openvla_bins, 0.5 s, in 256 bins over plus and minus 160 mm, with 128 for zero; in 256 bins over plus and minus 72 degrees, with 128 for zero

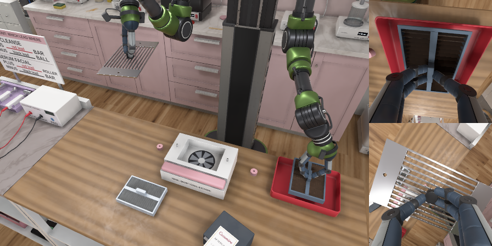R -188 -247 896, -14 75 64, -30 -65 70, 15, tips 0 -17 144, 12 16 146, -12 15 145. L 456 184 940, -7 83 55, 91 27 -30, 7, tips 0 11 143, 12 -12 145, -12 -12 145. Base. Camera 887, -5 -73 -69

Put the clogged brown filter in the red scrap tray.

128 128 128 128 128 128 0 128 128 128 128 128 128 128 128 128 129 146 144 128 128 128 0 128 128 128 128 128 128 128 128 128 128 128 128
